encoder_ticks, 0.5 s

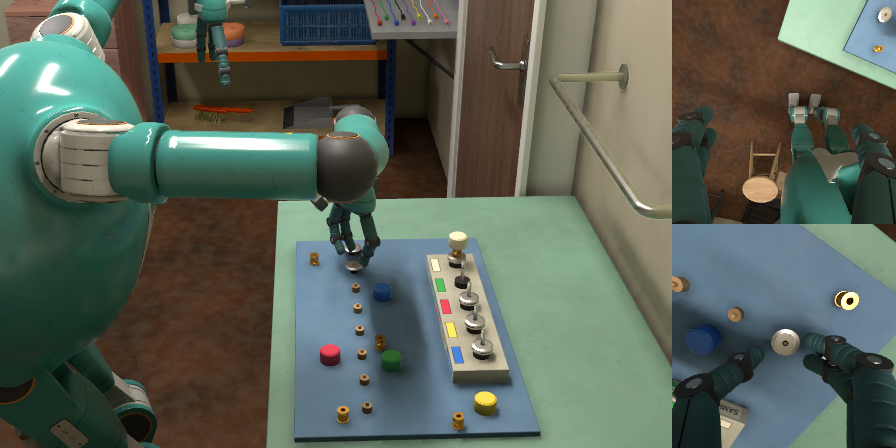R joints 101 50 -84 100 -92 78 147, 485 -98 54, 0 -1 -100, -26 97 -1, 37, tips 0 -28 146, 12 26 146, -12 26 146. L joints 126 86 -69 130 -55 97 -14, 323 207 313, 0 0 -100, 0 -100 0, 126, tips 0 75 145, 12 -74 147, -12 -74 147. Torso joints 430. Base. Camera -6 -1393 880, 29 82 -49, 94 -33 0
3199,2618,1089,3186,1006,2931,3723,37,0,-28,146,12,26,146,-12,26,146,3486,3031,1265,3532,1423,3156,1885,126,0,75,145,12,-74,147,-12,-74,147,430,0,0,2048

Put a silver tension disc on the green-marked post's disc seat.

3192,2617,1087,3184,1000,2924,3720,37,0,-27,146,12,27,146,-12,26,147,3485,3031,1265,3531,1423,3156,1885,126,0,75,145,12,-74,147,-12,-74,147,430,0,0,2048
